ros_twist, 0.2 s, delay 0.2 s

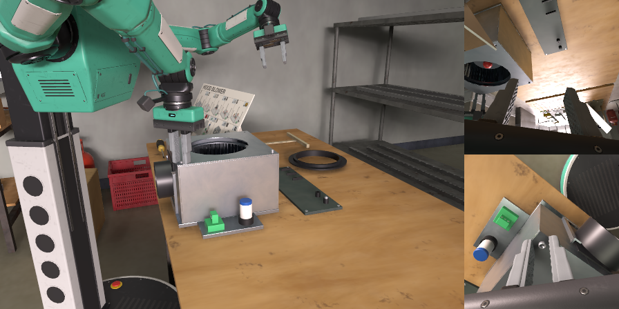R 373 -181 176, 0 -1 -100, -96 29 0, 19. L 562 268 366, 16 -57 -80, 98 0 20, 56. Base. Camera 637 -953 439, -17 94 -30, 98 17 -3

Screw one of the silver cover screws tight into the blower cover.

right_twist: {linear: {x: 0.000, y: 0.000, z: 0.000}, angular: {x: 0.00, y: 0.00, z: 0.00}}
right_gripper: {position: 0.000}
left_twist: {linear: {x: 0.000, y: 0.000, z: 0.000}, angular: {x: 0.00, y: 0.00, z: 0.00}}
left_gripper: {position: 0.056}
cmd_vel: {linear: {x: 0.000, y: 0.000}, angular: {z: 0.00}}
